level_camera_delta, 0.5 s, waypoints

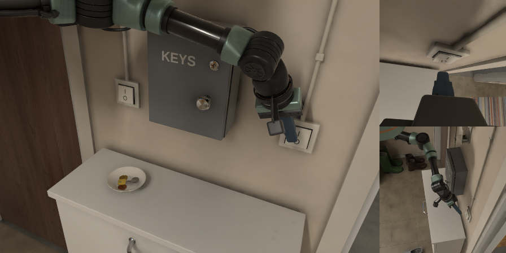R 239 334 554, 48 81 33, 85 -35 -38, 0. Camera 1479, 2 50 87, 100 -5 0

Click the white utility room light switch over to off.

R381505468505499510500
